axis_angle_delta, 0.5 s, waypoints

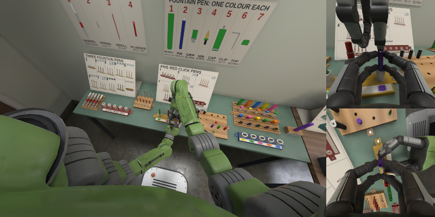R 529 24 99, 0 0 -100, -98 21 0, 5, tips 19 -11 146, 18 11 146, -18 6 144, -18 -5 144. L 518 7 54, 99 -15 -2, -15 -99 0, 9, tips 19 12 146, 18 -13 146, -18 -12 146, -18 13 146. Base. Camera 99 15 838, 51 11 -86, 22 -98 0

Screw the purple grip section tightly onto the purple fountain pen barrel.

right position: 1.4 -1.4 0.0; rotation: 0.00 0.00 -1.00 64.1; gripper: 0.0; thumb: 0.0 0.9 -0.4; index: 0.0 -1.3 -0.5; middle: 0.0 -0.7 -0.3; ring: 0.0 0.9 -0.4
left position: 0.0 0.0 0.0; rotation: 0.94 0.04 -0.33 0.1; gripper: 0.0; thumb: 0.0 -0.5 -0.2; index: 0.0 0.9 -0.4; middle: 0.0 0.8 -0.3; ring: 0.0 -0.7 -0.3
base: 0.0 0.0 0.0
